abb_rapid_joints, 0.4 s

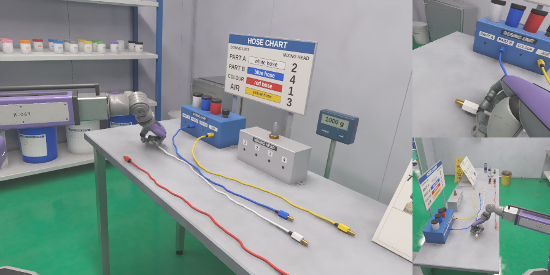R joints -1 92 70 30 -68 -14, 659 126 10, -22 35 -91, 94 31 -11, 0, tips 17 37 104, 19 56 104, 7 34 77, -8 29 70, -17 31 62. Torso joints 498. Base. Camera 455 -1111 479, 32 89 -33, 95 -31 6
MoveAbsJ [-0.7,92.1,70.4,30.0,-68.2,-13.8], vmax, fine, tool0;
g_MoveTo 0.0;
Set_thumb [17.5,37.4,104.0];
Set_index [19.1,56.3,103.7];
Set_middle [6.7,33.6,76.5];
Set_ring [-8.2,29.5,70.1];
Set_little [-17.4,30.8,62.1];
Set_torso [497.9];
Set_base [0.0,0.0,0.0];

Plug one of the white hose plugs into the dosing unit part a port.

MoveAbsJ [-3.2,95.8,58.6,22.9,-65.2,0.8], vmax, fine, tool0;
Set_thumb [17.7,39.8,102.4];
Set_index [19.5,53.0,102.0];
Set_middle [6.6,33.7,76.5];
Set_ring [-8.3,29.4,68.6];
Set_little [-16.8,30.5,63.1];
Set_base [0.1,0.1,0.0];
